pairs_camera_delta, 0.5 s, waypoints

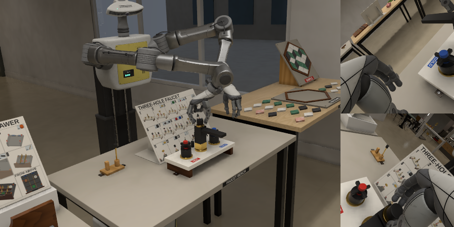R 135 31 1575, 5 95 30, -96 -4 29, 37, tips 14 24 134, 26 77 135, 7 77 135, -11 43 71. L 311 -1 1759, 5 95 30, -46 -24 85, 46, tips 14 -20 134, 26 -82 136, 7 -82 135, -11 -44 71. Base. Camera 717, -6 -95 -30

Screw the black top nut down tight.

R: position x=+1 y=-1 z=-1 grip=-13 thumb thumb_x=+1 thumb_y=+3 thumb_z=+0 index index_x=+0 index_y=-8 index_z=+0 middle middle_x=+0 middle_y=-10 middle_z=+0 ring ring_x=+0 ring_y=+0 ring_z=+0 | L: position x=+0 y=+0 z=+0 rotation rx=+0.1 ry=+0.0 rz=+0.0 grip=+1 thumb thumb_x=+0 thumb_y=+0 thumb_z=+0 index index_x=+0 index_y=+0 index_z=+0 middle middle_x=+0 middle_y=+0 middle_z=+0 ring ring_x=+0 ring_y=+0 ring_z=+0 | base forward=+0 left=+0 turn_left=+0.0
